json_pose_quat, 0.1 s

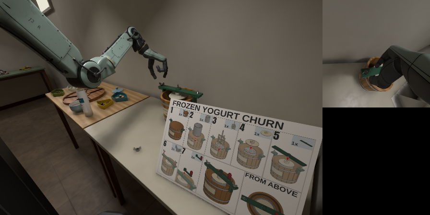R 611 349 259, 1 0 -100, 96 -27 1, 21, tips 22 28 148, 20 85 150, 8 52 89, -13 48 80. Base. Camera 303 -475 505, 30 83 -46, 92 -38 -10
{"arm": {"position": [0.611, 0.349, 0.259], "rotation": [0.005, 0.796, 0.605, 0.005], "gripper": 0.021, "thumb": [0.022, 0.028, 0.148], "index": [0.020, 0.085, 0.150], "middle": [0.008, 0.052, 0.089], "ring": [-0.013, 0.048, 0.080]}, "base": [0.000, 0.000, 0.000]}

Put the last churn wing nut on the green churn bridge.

{"arm": {"position": [0.588, 0.323, 0.254], "rotation": [0.002, 0.746, 0.666, 0.001], "gripper": 0.020, "thumb": [0.020, 0.029, 0.149], "index": [0.019, 0.084, 0.150], "middle": [0.008, 0.053, 0.090]}}
